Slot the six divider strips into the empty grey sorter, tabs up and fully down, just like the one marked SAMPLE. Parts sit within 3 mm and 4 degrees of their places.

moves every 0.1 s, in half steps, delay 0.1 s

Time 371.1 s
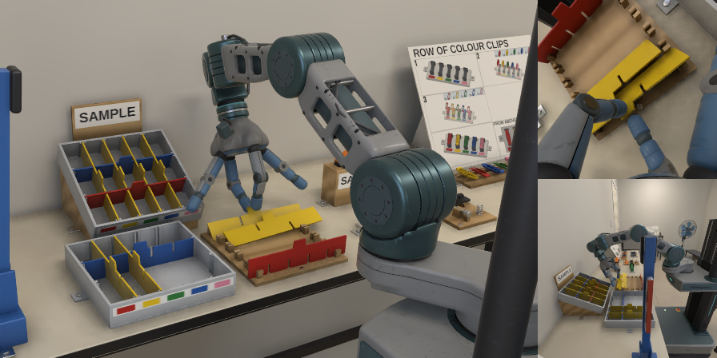C523 R497649569524588460448547572009t500486657i624500638m500514658r376500638e516573535

R504496495491502491500
R503494499490506489500
R503492497492508490500
R502494496494506493500
hold
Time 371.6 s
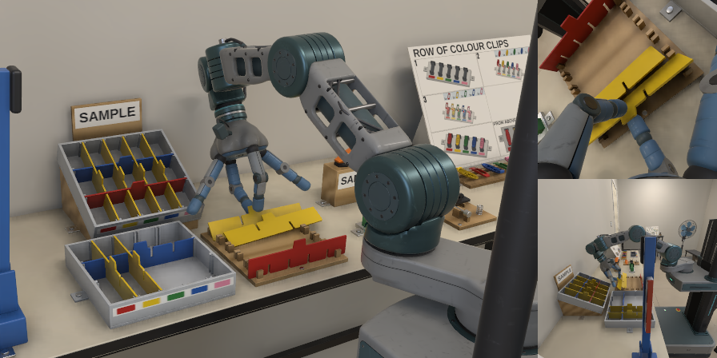C523 R498648567529584454454555570009t500486657i624500638m500514658r376500638e517574540

hold
hold
Rt500505500m500495500
hold
Rt500505500m500494500
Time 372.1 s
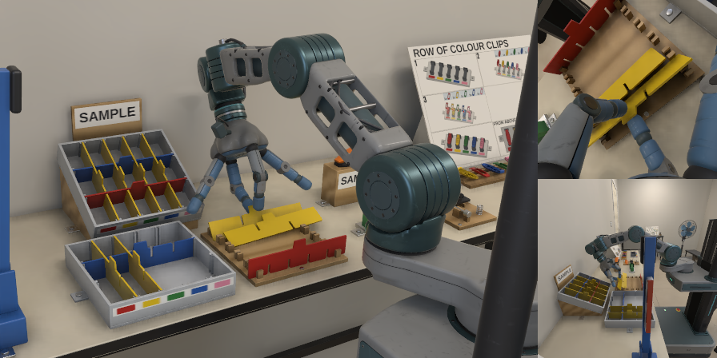C523 R498648567530583453456556570007t500487657i624500638m500513658r376500638e517574540

Rt500505500m500494500
R498496504t500504498i499500500m500493496r501500500
R497488507t500508494i496500503m500487491r504500503
R495482511t500511492i493500506m500481487r507500506
R492478514i493500505m500483489r507500505
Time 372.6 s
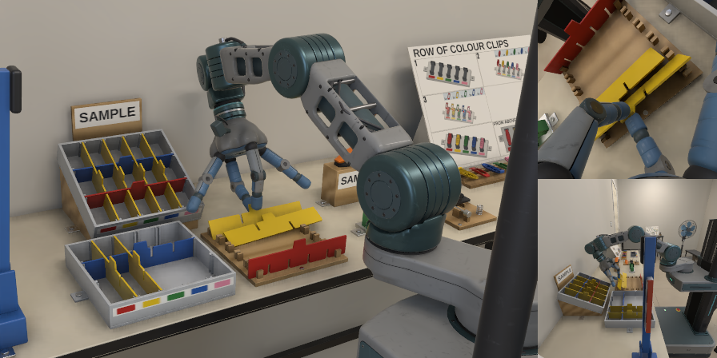C523 R498647567530583453456556570000t500491657i622500639m500509658r378500639e517574541

R492476514t500511494i493500505m500483490r507500505
R492474514i493500505r507500505
R495470511i493500505r507500505
R497466505i493500505r507500505
R496464494501494503500i493500505r507500505
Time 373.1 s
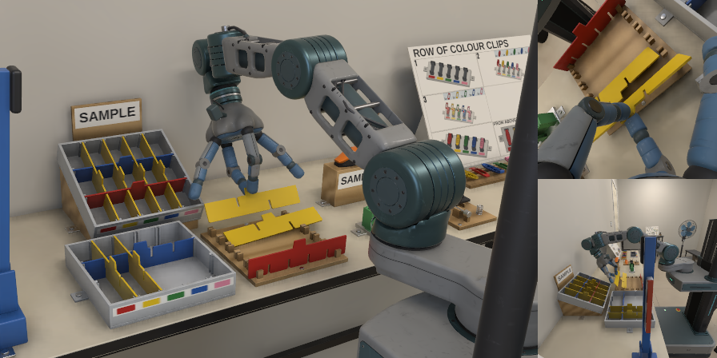C523 R496640571530583453456556570000t500492657i612500647m500508657r388500647e518576544

R488466479505484504500i493500504r507500504
R475466462508470506500i492500504r508500504
R464462444514456508500i493500504r508500504
R457464432517446512500i494500503r506500503
R452474423517438516500
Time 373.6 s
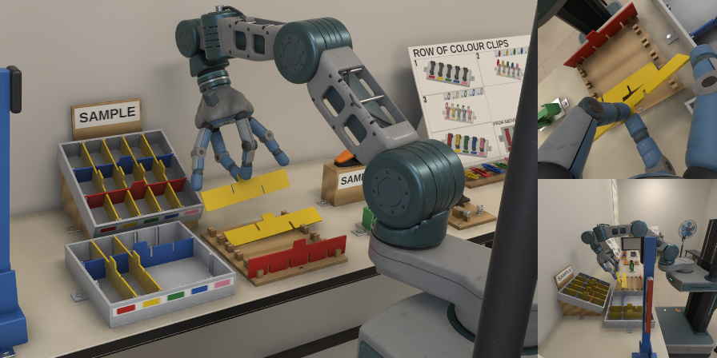C523 R491631564535587465440549563000t500492657i601500654m500508657r399500654e519565536

R452484423512436521500
R454494424509436524500
R454500422507438523500
R453502419504436524500
R452502417501432527500
